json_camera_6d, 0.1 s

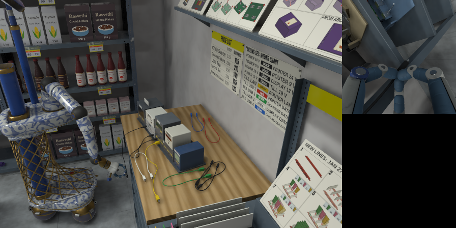R -316 426 1919, 74 50 45, -52 -1 86, 1, tips 0 -11 133, 5 2 132, -8 5 134. Base. Camera 1790, -2 -89 -46
{"arm": {"position": [-0.316, 0.426, 1.919], "rotation": [-0.427, 0.868, -0.252, -0.517, -0.006, 0.856], "gripper": 0.001, "thumb": [0.000, -0.011, 0.133], "index": [0.005, 0.002, 0.132], "middle": [-0.008, 0.005, 0.134]}, "base": [0.000, 0.000, 0.000]}

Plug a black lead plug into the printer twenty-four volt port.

{"arm": {"position": [-0.316, 0.426, 1.919], "rotation": [-0.427, 0.868, -0.252, -0.517, -0.006, 0.856], "gripper": 0.000, "thumb": [0.000, -0.003, 0.129], "index": [-0.001, -0.001, 0.127], "middle": [0.002, -0.001, 0.127]}, "base": [0.000, 0.000, 0.000]}
